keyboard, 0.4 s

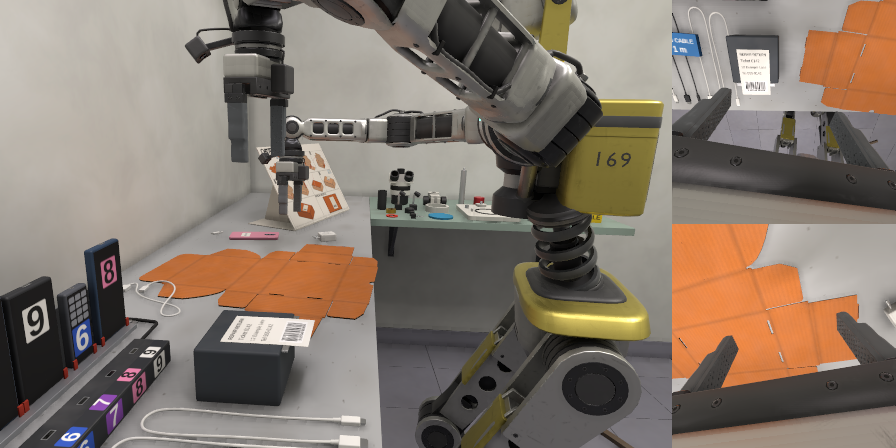R -115 227 1126, 0 99 -13, 21 13 97, 110. L -105 42 617, 0 100 0, 28 0 96, 110. Base. Camera 354, 1 23 97, 100 -2 0

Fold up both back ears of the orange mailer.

R> a17 r8 s12 i4 q2 j1
